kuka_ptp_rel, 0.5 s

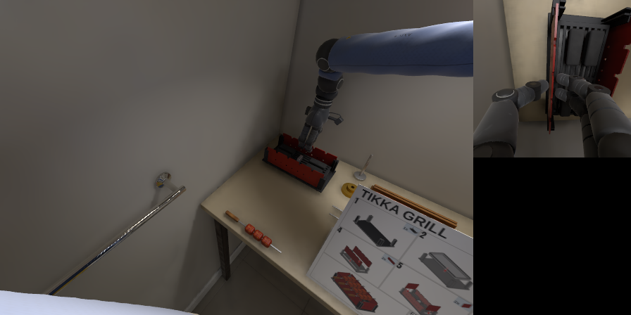R joints 105 1 -118 72 -68 28 -8, 858 122 91, -8 2 -100, -98 19 8, 12, tips 0 -18 176, 15 17 178, -15 16 178. Torso joints 701. Base. Camera 130 39 661, 62 36 -69, 50 -87 0

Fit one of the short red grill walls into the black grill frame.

PTP_REL {A1 3.81, A2 6.04, A3 0.20, A4 8.15, A5 0.02, A6 -0.11, A7 0.99}
GRIP(12.9)
